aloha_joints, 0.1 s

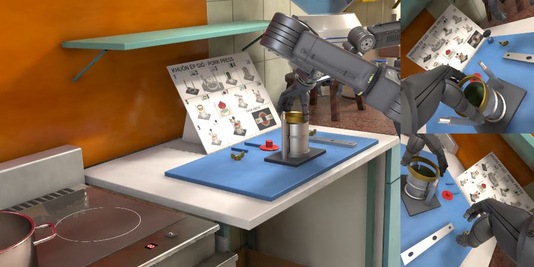R joints 133 62 -123 124 87 -54 39, 476 -197 185, 0 0 -100, 91 41 0, 39, tips 12 13 104, 20 65 105, 5 65 105, -8 34 55, -18 33 50. L joints 123 26 -116 118 70 -55 82, 484 4 150, 3 -2 -100, -94 34 -4, 81, tips 13 8 104, 17 -89 104, 3 -87 105, -10 -84 102, -24 -83 88. Torso joints 704. Base. Camera -406 1464 533, 64 -73 -24, -76 -65 -5
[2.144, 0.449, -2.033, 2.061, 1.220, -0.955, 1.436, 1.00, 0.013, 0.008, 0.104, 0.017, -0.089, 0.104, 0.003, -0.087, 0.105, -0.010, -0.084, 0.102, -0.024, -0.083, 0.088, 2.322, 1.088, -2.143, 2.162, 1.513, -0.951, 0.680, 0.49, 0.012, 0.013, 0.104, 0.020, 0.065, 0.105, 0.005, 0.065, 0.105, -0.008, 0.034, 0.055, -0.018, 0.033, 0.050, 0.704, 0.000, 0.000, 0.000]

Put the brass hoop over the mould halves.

[2.122, 0.458, -2.035, 2.056, 1.224, -0.937, 1.432, 0.86, 0.013, -0.006, 0.107, 0.016, -0.083, 0.106, 0.003, -0.083, 0.105, -0.010, -0.082, 0.102, -0.024, -0.083, 0.089, 2.322, 1.088, -2.143, 2.161, 1.513, -0.951, 0.679, 0.48, 0.013, 0.013, 0.104, 0.020, 0.064, 0.105, 0.005, 0.065, 0.105, -0.009, 0.034, 0.055, -0.017, 0.033, 0.049, 0.704, 0.000, 0.000, 0.000]
